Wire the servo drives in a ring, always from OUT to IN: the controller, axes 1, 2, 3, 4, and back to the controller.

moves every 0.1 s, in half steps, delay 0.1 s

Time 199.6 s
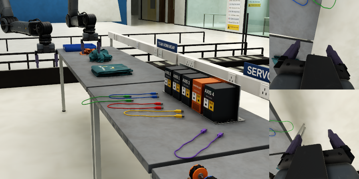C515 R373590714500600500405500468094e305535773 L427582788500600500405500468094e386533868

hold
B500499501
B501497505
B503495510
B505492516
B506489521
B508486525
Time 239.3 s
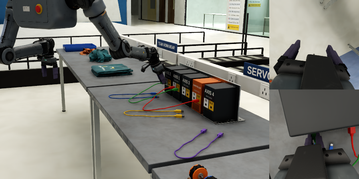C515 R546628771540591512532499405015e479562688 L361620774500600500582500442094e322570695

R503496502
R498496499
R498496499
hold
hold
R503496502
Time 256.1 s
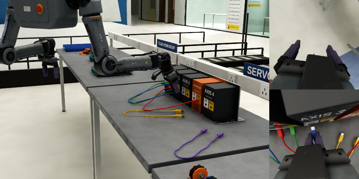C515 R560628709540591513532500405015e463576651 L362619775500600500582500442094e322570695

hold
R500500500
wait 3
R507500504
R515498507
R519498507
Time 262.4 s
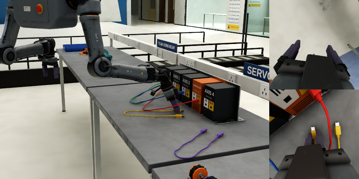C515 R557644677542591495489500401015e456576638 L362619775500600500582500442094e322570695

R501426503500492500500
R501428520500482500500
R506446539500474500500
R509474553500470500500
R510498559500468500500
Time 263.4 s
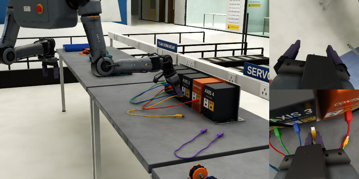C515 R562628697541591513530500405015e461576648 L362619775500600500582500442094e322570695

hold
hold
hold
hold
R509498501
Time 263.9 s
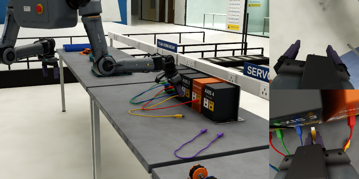C515 R563628698540591514532500405015e461576649 L362619775500600500582500442094e322570695

R517498504499500497500
R522498507
R522498507
R523498508
R528498508
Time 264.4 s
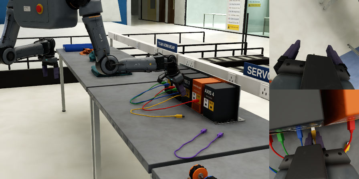C515 R567628699541590514532500405015e464575650 L362619775500600500582500442094e322570695

R533496512
R542494513
R537494512
hold
R520496506
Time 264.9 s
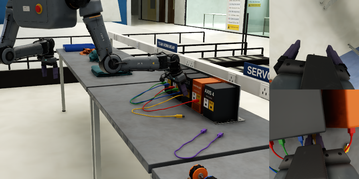C515 R569628700538592512532500405015e469574653 L361620774500600500582500442094e322570695

R511498502
R503500499
R498500499
R498500499
hold
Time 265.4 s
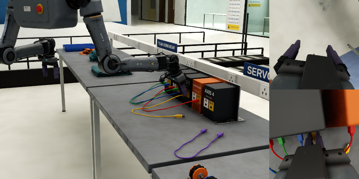C515 R569628699541590513532500405015e467575651 L362619775500600500582500442094e322570695

hold
R498500499500500500513
hold
hold
hold
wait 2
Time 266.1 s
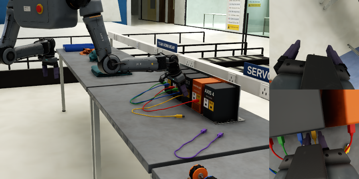C515 R569628699541590513532500405028e466575651 L362619775500600500582500442094e322570695

R497492498
R491478496500502500500
R482470479500506500500
R472470451500512500497
R466480423500518500500
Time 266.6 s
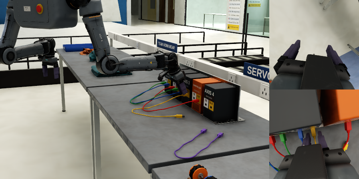C515 R567624697541590513530500405028e464576650 L362619775500600500582500442094e322570695

R467498407500522500500
R470510402499524502500
R470514402499524502500
R469516404500524500500
R468524406500522500500
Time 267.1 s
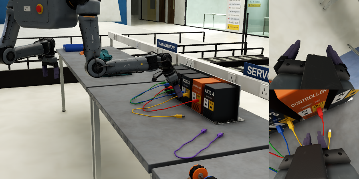C515 R558623673542590504510500401025e449577642 L362619775500600500582500442094e322570695

R477544426500518500500
R489570457500512500500e491496473
R497572482499506502500
R503554495
R506530502
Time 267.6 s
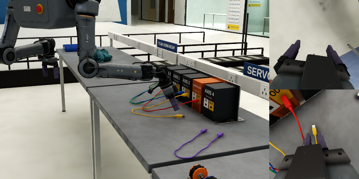C515 R553638657542591498496500400025e443577636 L362619775500600500582500442094e322570695

hold
hold
hold
hold
R504510500
R507520500
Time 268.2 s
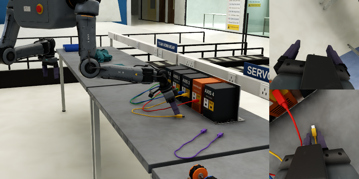C515 R554641657542591498496500400025e444577636 L362619775500600500582500442094e322570695

R509520501
R507516500
R506508499
hold
R500500500
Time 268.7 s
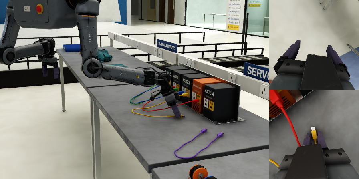C515 R555645657542591498496500400025e446577636 L362619775500600500582500442094e322570695

R500500500501500498475
hold
hold
hold
hold
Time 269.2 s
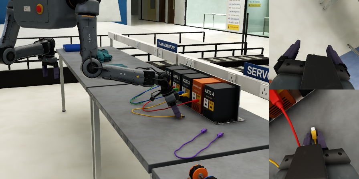C515 R555645657543590499496500400025e446577636 L362619775500600500582500442094e322570695

hold
hold
hold
R500488500
R500472500
R502448501500498500500
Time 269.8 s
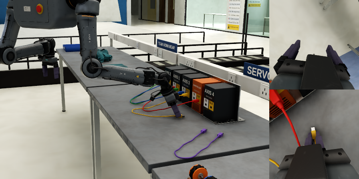C515 R555644657543590499496500400015e446577636 L362619775500600500582500442094e322570695

R506428499500494500500
R520424491499488502500
R537436486499480502500
R556466479500474500500
R567496474500470500500
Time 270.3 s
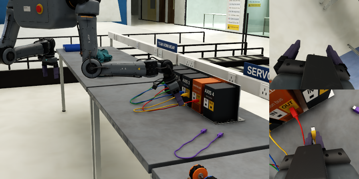C515 R560627655542591502506500400015e448577641 L362619775500600500582500442094e322570695

R570510476500470500500
R570510480501474498500
R554506490501482498500
R534502498500490500500
R515502503
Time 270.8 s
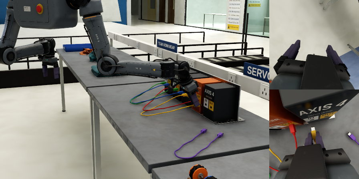C515 R578628650541590513530500405015e469574644 L362619775500600500582500442094e322570695

hold
hold
hold
hold
R508500503500498500500
R518498505
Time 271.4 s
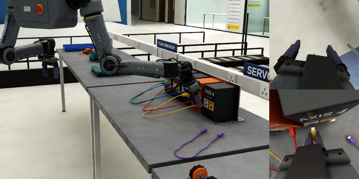C515 R579628650540591513531500405015e469573644 L362619775500600500582500442094e322570695

R522496507
R522498507
R522500507
R528496508
R533496512
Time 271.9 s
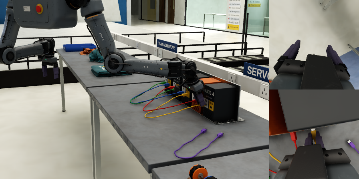C515 R584628652539591514532500405015e475571643 L362619775500600500582500442094e322570695

R541494514
R536494511
hold
R520494506
R511496502
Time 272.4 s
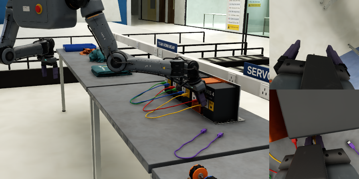C515 R585628652537592513532500405015e478570644 L361620775500600500582500442094e322570695

R503496499
R498498499
hold
R497498501
hold
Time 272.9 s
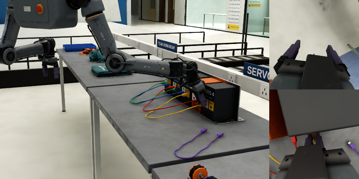C515 R585629652540591514532500405015e476571643 L362619775500600500582500442094e322570695

hold
R498496499500500500513
hold
hold
hold
R496500500
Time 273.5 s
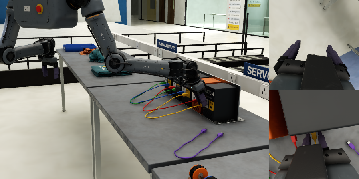C515 R585628652540591513532500405028e476571643 L362619775500600500582500442094e322570695

R494488498
R489474491500496500506
R485466464500486500500
R479472437500478500500
R481492414500472500500
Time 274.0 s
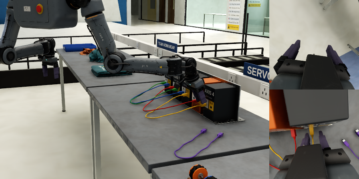C515 R582622647539591516539500408034e474572644 L362619775500600500582500442094e322570695

R485512405500470500500
R487520401500470500500
R487522401500470500500
R487522401500468500500
R488524404499470502500
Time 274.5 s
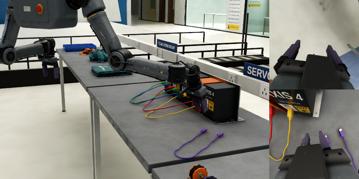C515 R577627618532590528565500424034e483564627 L362619775500600500582500442094e322570695

R489538417499472502500
R490552434500476500500
R493552460500484500500
R495542482499492502500
R498526496
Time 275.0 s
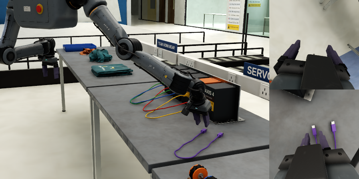C515 R575638603526590534579500438034e493549613 L362619775500600500582500442094e322570695

hold
hold
hold
R504514505500498500492
R505526510
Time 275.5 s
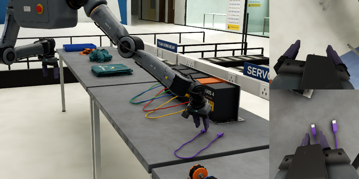C515 R576641603526591533579500439034e495548613 L362619775500600500582500442094e322570695

R508526510e515492510
R506522509e511496509
R501514506e507496504
R502504501
hold
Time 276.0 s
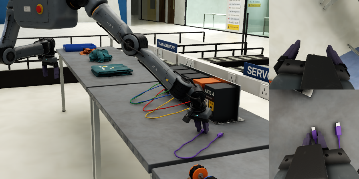C515 R577645605526591534579500439026e498546615 L362619775500600500582500442094e322570695

R500502500500500500474
hold
R500500500
hold
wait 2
R500486500498504499500
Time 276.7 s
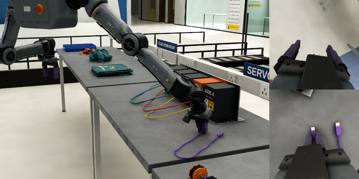C515 R577645605526591534579500439015e498546615 L362619775500600500582500442094e322570695

R501470506498510499500
R501460524500516500500
R502456542503524499500e444558524
R504462557503530499500
R506470568502534501500
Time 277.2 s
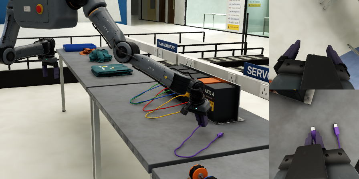C515 R577636611531591529569499428015e484560620 L362619775500600500582500442094e322570695

R508476576502534501500
R510478578500534500500
R510480573500534500500
R511482571501534498500
R518486557501526498500
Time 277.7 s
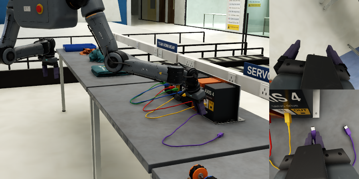C515 R580630631538591518542500409015e474570636 L362619775500600500582500442094e322570695

R522492536500516500500
R519496515500508500500
hold
R500500500
hold
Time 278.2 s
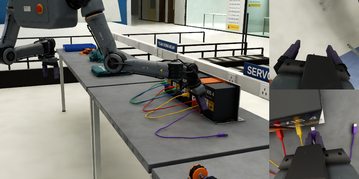C515 R583628638540591514532500405015e475570638 L362619775500600500582500442094e322570695

hold
R508500503498502499500
R515498507
R519498507
R520498506
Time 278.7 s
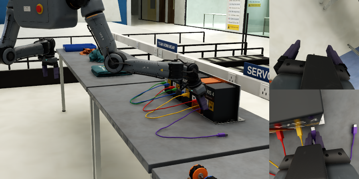C515 R585628639541591513531500405015e476570638 L362619775500600500582500442094e322570695

R522498507
R527496510
R533494512
R539494513
R537492512
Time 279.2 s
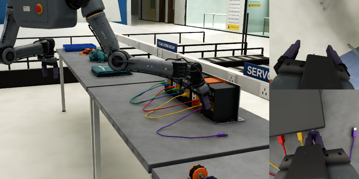C515 R589628640539591513531500405015e481568638 L361619775500600500581500442094e322570695

R530492509
R520494506
R508496503
R502498501
R497498501
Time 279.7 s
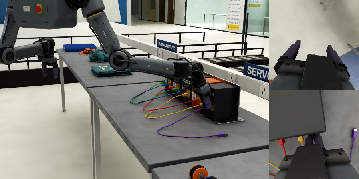C515 R589628640539591512531500405015e482568638 L362620775500600500582500442094e322570695

R497498501
hold
hold
R497498501500500500513
hold
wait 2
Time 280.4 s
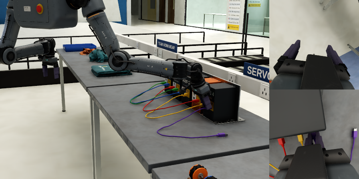C515 R589628640540591512531499405015e480568638 L362619775500600500582500442094e322570695

hold
hold
R497492498
R493478496
R492470476500502500506
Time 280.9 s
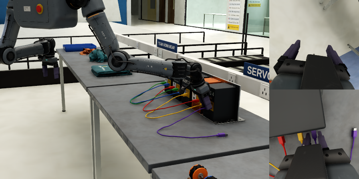C515 R588627640540591513531499405028e479569638 L362619775500600500582500442094e322570695

R493470444502504501500
R501480417502506501500
R509498404500506500500
R513508399500508500500
R512512396500508500500
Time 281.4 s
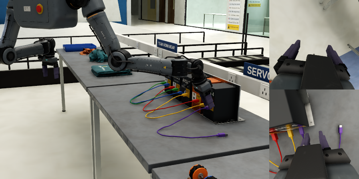C515 R588622621541591511526500404034e483565631 L362619775500600500582500442094e322570695

R513512399500506500500
R513510402498506499500
R512508418498506499500
R508506443500506500500
R503504469
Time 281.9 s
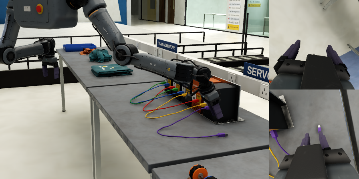C515 R591625596541591509521500402034e490556620 L362619775500600500582500442094e322570695

R501502487
hold
hold
hold
R499506502e500508504 L500504500
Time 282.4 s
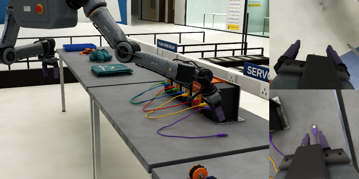C515 R592626593542591509520500402034e490555619 L362619775500600500582500442094e322570695

R499518502e500522504 L500518500e500518500
R499534502e499536502 L500534500e500534500
R500544500e500542500 L500544500e501542498
R500548500e500542500 L500548500e501542498
R501544498e500540500 L500544500e500540500
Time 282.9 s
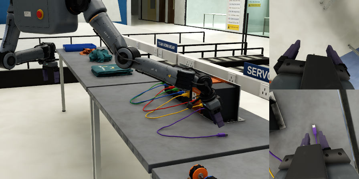C515 R592635593542591509520500402034e490564619 L362629775500600500582500442094e322579694

R500532500e499542502 L500532500e497540501
R500514500e499526502 Le497524501
L500502500
hold
hold
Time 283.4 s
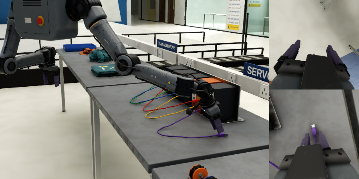C515 R592639593542591509520500402034e490569619 L362633775500600500582500442094e322584695

hold
R506514502500500500491
R515526503
R517526504
R513520501 L500500500
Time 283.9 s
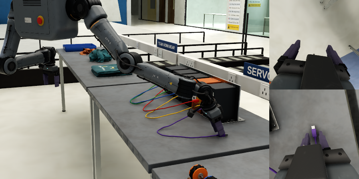C515 R594643594542591509520500402025e494566619 L362633775500600500582500442094e322584695

R504514500497500501500
hold
R500502500500500500500
R500500500500500500475
hold
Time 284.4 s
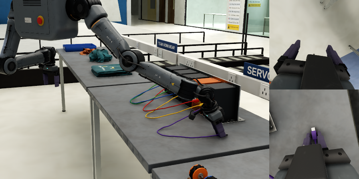C515 R595645594541591508520500402025e495565619 L362633775500600500582500442094e322584694

R500500500
hold
hold
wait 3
R498484499
R496464500
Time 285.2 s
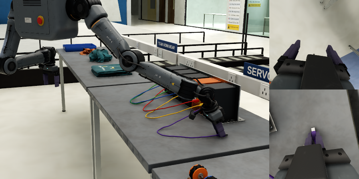C515 R595645594541591508520499402015e495565619 L362633775500600500582500442094e322584694

R496436500
R492414505502498501500
R484412528
R478428557500496500500
R470460583500496500500
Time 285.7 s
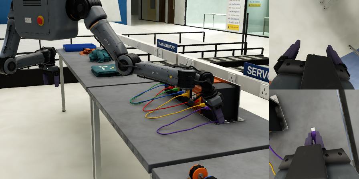C515 R592625597541591508521499402015e489573625 L362633775500600500582500442094e322584694

R468486598502496501500
R469498604502496501500
R470500606500496500500
R470500606500496500500
R469500604502496501500
